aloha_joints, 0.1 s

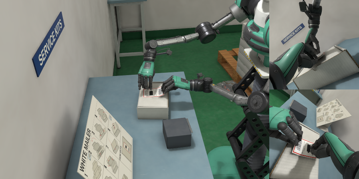R joints 49 9 -36 56 65 -69 -55, 576 -18 958, 2 7 -100, 28 96 7, 0, tips 14 39 124, 21 48 125, 4 49 125, -12 51 122, -28 90 109. L joints 20 22 -66 93 -69 -54 100, 501 -7 947, 79 -9 -61, -61 7 -79, 0, tips 15 -41 124, 21 -53 125, 4 -52 125, -13 -48 121, -27 -50 110. Torso joints 393. Base. Camera 595 1316 1830, 4 -83 -55, -100 0 -7
[0.344, 0.385, -1.144, 1.622, -1.198, -0.948, 1.743, 0.00, 0.015, -0.041, 0.124, 0.021, -0.053, 0.125, 0.004, -0.052, 0.125, -0.013, -0.048, 0.121, -0.027, -0.050, 0.110, 0.863, 0.158, -0.631, 0.969, 1.130, -1.205, -0.968, 0.00, 0.014, 0.039, 0.124, 0.021, 0.048, 0.125, 0.004, 0.049, 0.125, -0.012, 0.051, 0.122, -0.028, 0.090, 0.109, 0.393, 0.000, 0.000, 0.000]

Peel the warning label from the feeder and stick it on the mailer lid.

[0.344, 0.384, -1.143, 1.621, -1.197, -0.947, 1.743, 0.00, 0.015, -0.055, 0.118, 0.020, -0.045, 0.121, 0.004, -0.048, 0.124, -0.012, -0.045, 0.119, -0.027, -0.051, 0.110, 0.862, 0.139, -0.633, 0.925, 1.129, -1.179, -0.997, 0.00, 0.014, 0.043, 0.123, 0.022, 0.050, 0.125, 0.004, 0.050, 0.125, -0.012, 0.052, 0.121, -0.028, 0.090, 0.109, 0.393, 0.000, 0.000, 0.001]
